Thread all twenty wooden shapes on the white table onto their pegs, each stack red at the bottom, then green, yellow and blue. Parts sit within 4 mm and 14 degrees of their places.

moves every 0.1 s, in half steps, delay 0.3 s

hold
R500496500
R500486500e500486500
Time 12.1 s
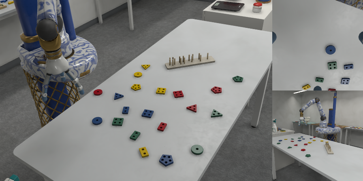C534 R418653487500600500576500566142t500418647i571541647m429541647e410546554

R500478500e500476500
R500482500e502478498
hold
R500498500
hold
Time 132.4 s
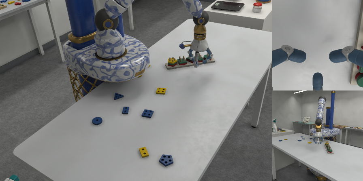C534 R568689576500600501542499591042t500471632i525515632m475515632e520562582

R446500406500508502500
R446498406500508500500
R444500406498508500500e481490448
R444500406498508502500e482494450
R446500406500508502500e479496446
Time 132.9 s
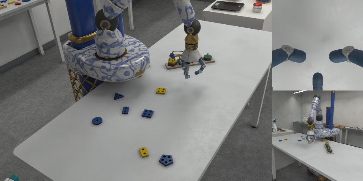C534 R554689551500600501549499587042t500471632i525515632m475515632e516556566

R446498404500508500500
R444500406498508500500
R444500406498508500500
R446500406500508500500
R446500404500508500500
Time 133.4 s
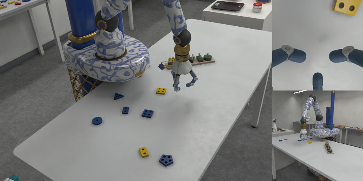C534 R540689525500600501555499583042t500471632i525515632m475515632e510554551

R446500406498508500500
R446500406498508500500
R446500406500508500500e476514453
R444500404500508500500e476516453
R446500406498508502500
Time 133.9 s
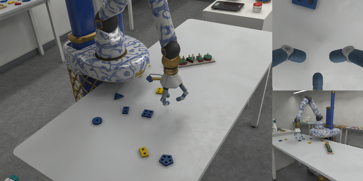C534 R525689500500600500561500579042t500471632i525515632m475515632e502556534

R446500406498508500500
R446500406500508500500
R444500404500508500500
R444500404498506500500
R446510408498506500500
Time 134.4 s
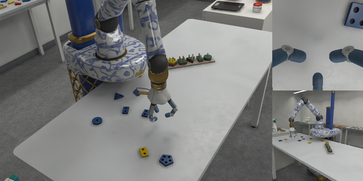C534 R511689475500600500567500574042t500471632i525515632m475515632e495560521

R451530413
R458542427498502500500
R469540449498502500500e492546465
R482528472
hold
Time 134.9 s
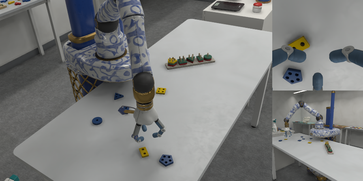C534 R497693450500600501570500571042t500471632i525515632m475515632e486570507

hold
R500500502
hold
R500504500
R500512500
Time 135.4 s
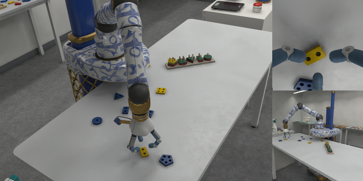C534 R494698445500600500571500571042t500471632i525515632m475515632e485577502

R500520498
R500526498
R500526498
R500524500
R500516500
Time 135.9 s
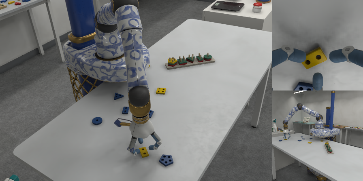C534 R494701445500600500571500571042t500471632i525515632m475515632e485579501

R500508500
Rm500500501
Rt500503501i499499501m501499501
Rt500505501i494496501m506496501
Rt500505500i491495500m509494500
Rt500504500i496498500m504497500
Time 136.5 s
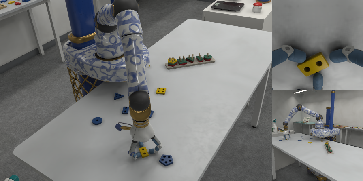C534 R494705445500600500571500571042t500471632i525515632m475515632e485582499

Rt500498500i496498500m499500500
Rt500501498i497498498m503498498
Rt500504497i493496496m507495496
Rt500507497i492495495m511494494
Rt500507497
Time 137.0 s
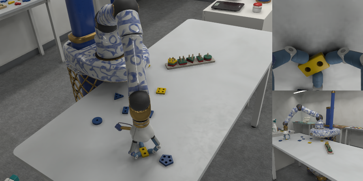C534 R494705445500600500571500571031t500475632i519511632m480512632e485582499

Rt500508497i493496496m510493495
R500500502i494497497m507492496
R500486502
R501468504
R505442511
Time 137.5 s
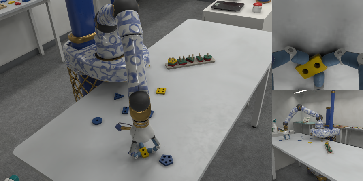C534 R494705444500600500571501571025t500476632i515508630m484512630e485583499

R513424525i497499499m506491496
R527438551
R538466576502502500500e524448549
R545486589t500508495i498499499m506490494e531458551
R548496595e531464551
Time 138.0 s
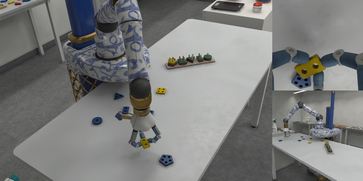C534 R495692448500600499571501571023t500476632i513507630m484511631e485574504

R549498599e530468549
R549500599
R548500597
R548500597500502500500i499499500m506489494
R548498597
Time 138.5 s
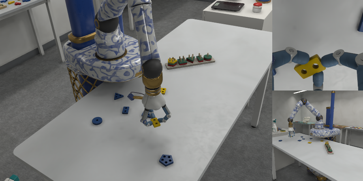C534 R508690473500600500571500570023t500477632i513507630m483511631e492562517

R549498599
R548500597502502500500
R548500597
R548500597
R548500597502502500500e535494566
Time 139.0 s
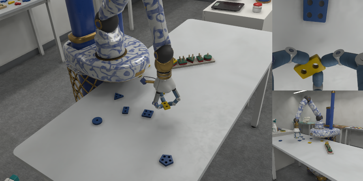C534 R520690499500600499572500569023t500476632i513507630m483510631e500556531

R548498597e533496568
R548498597500502500500e527496567
R550500594500502500500i500499500
R550500596500502500500
R548500597502502500500
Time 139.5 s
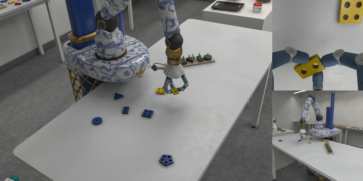C534 R533690525500600500573500568023t500476632i513507630m483510631e508554548

R548500595502502500500
R548500595500502500500
R548500597500502500500
R548500597
R550500594502502500500
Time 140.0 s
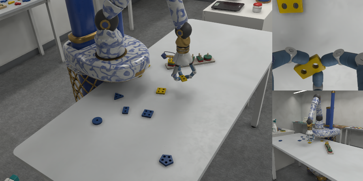C534 R546690551500600500575500566023t500476632i514507631m483510631e514554566

R550500594e507518568
R550500596
R551500598500502498500
R550500596
R548500595i501500501
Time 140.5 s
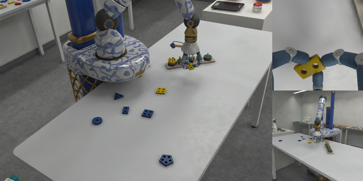C534 R559690577499600500576501565023t500476632i514507631m483510631e516558584

R548500595
R548500591
R543500583
R532500562i493498495m507491495
R521500540
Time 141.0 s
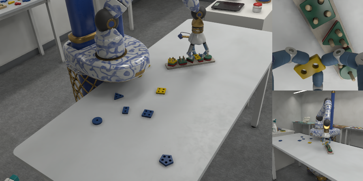C534 R572690603500600499577501564024t500477632i515507631m483510631e518566600

R510502519i497500498m506490495e502512514
R503506508502502500500
hold
Ri499499499m507490494
hold
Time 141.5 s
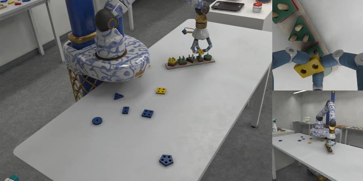C534 R578690615500600499576500564023t500477631i513507630m483510632e519572607

R500500498
hold
hold
hold
R500504500500502500500
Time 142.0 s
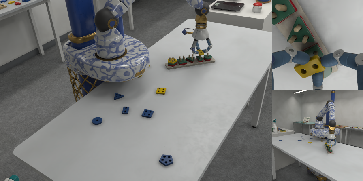C534 R578691615500600500577500564023t500477631i513507630m483510632e519573608

R500508500i500498499
R500510500500502500500
R500510500
R500510500
R500508500
hold
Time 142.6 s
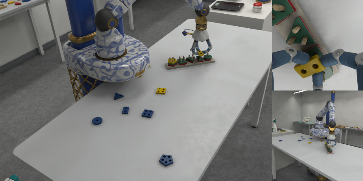C534 R578693615500600500578500563023t500477631i514506630m483510632e520574608

Rm508490493
R498500500
hold
Rt500504498i499500500m504494497
Rt500501500i499500500m500499500
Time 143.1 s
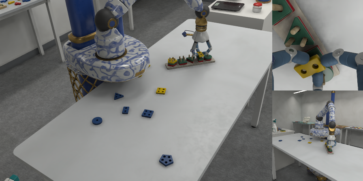C534 R578694615500600500578500563023t500477631i514506630m483510632e521575608

Rt500499500i501500500m499500500
Rt500499500i502501500m499500500
Rt500498500i503501500m498500500
Rt500498500i503502500m498501500
Rt500497499i503502500m497501499
hold
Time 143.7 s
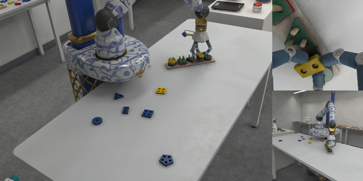C534 R578694615500600500578500563025t500475632i514506630m482512632e521575608

Rt500499500i504503501m498501500
Rt500501501i504504502
Rt500502501i504504502
Rm499500501
hold
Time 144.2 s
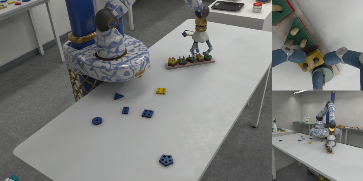C534 R578694615500600500578500563033t500472631i519509630m478513632e521575608

hold
R500492500t500495500i504503500m496503500
R500478500t500491504i509505505m492505505
R497474494t500492505i508505505
R494480481t500495504
R487490459m498501501
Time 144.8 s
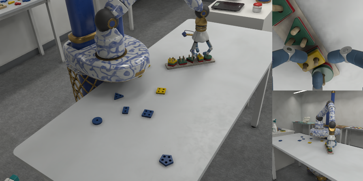C534 R578693615500600500578500563038t500473632i523513632m477513633e520574608

R477494432500498500500
R469498413
R463498402500498500500
R461498396500498500500e497472448
R460498394500496500500
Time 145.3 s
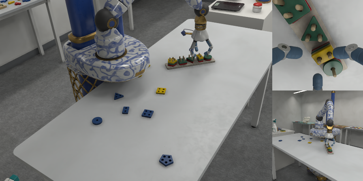C534 R575689607500600500578500563055t500464637i531518637m469518637e519569603

R463500396498496500500
R463500396498496500500
R463500398500494502500
R461498396500494502500
R463498396498494500500
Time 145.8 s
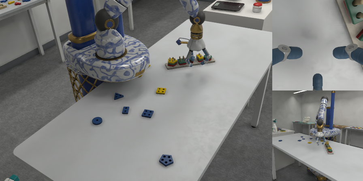C534 R566689580501600500576499565055t500464637i531518637m469518637e518561588

R461500396498494500500e494492440
R463500396500494500500e494496438
R463500396500494500500e490498435
R463500396498494500500
R463500398498494502500
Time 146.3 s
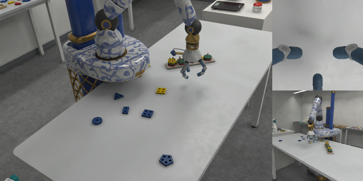C534 R556689552500600500572500569055t500464637i531518637m469518637e517557569

R463498398500494500500
R463500396500494500500
R463500396500496500500
R465500398498496500500
R463500396498494500500
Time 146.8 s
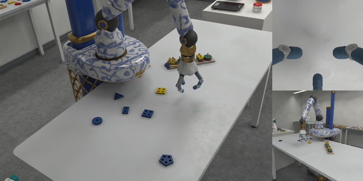C534 R546689524500600500568500573055t500464637i531518637m469518637e514557551

R463500396498494500500e483518444
R463500396500494500500e483520446
R463500396500494500500
R463500396500494500500
R463500396498496500500
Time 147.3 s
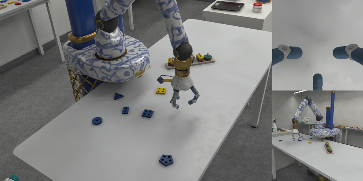C534 R537689496500600500564500577055t500464637i531518637m469518637e508561534

R463500396498496498500
R463500396498496498500
R463500396498496500500
R465500396498496500500e479548448
R465506398e479556448
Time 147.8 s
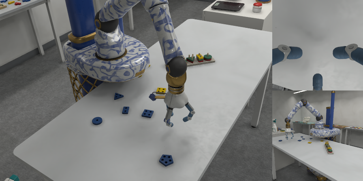C534 R527689468500600500560500580055t500464637i531518637m469518637e502568518

R466518404e479564448
R470528419500498498500e480566454
R479534444e486558466
R488528467498500500500e491540479
R496514486
